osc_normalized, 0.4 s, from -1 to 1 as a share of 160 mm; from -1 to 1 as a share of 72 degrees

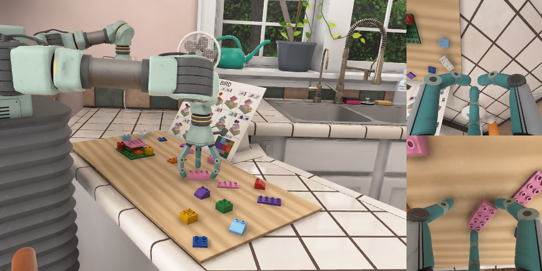R 537 -255 32, 0 0 -100, -64 -77 0, 86, tips 0 -51 147, 44 26 147, -44 25 147. L 602 319 194, 0 0 -100, -47 88 0, 14, tips 0 15 133, 13 -8 133, -13 -7 132. Base. Camera -137 -999 442, 65 70 -28, 74 -67 5

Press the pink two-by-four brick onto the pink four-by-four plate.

[0.000, 0.000, 0.000, 0.000, 0.000, 0.000, 0.11, 0.000, 0.079, 0.000, -0.064, -0.038, 0.000, 0.064, -0.038, 0.000, 0.000, 0.000, 0.000, 0.000, 0.000, 0.000, 0.79, 0.000, 0.000, 0.000, 0.000, 0.000, 0.000, 0.000, 0.000, 0.000, 0.000, 0.000, 0.000]
